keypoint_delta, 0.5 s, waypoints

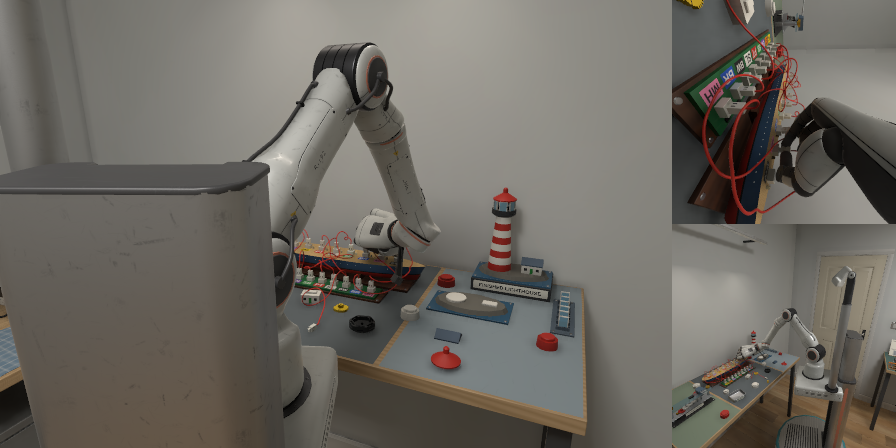R 122 457 1239, 29 58 76, -87 -18 46, 0, tips 20 54 153, 26 80 156, 9 64 89, -14 61 79, -31 60 72. Base. Camera 534, -1 29 96, 100 2 0

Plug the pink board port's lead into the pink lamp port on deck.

R497502503508503493510501496t509524487i505475485m500500499r499501500l500500500 B500501500
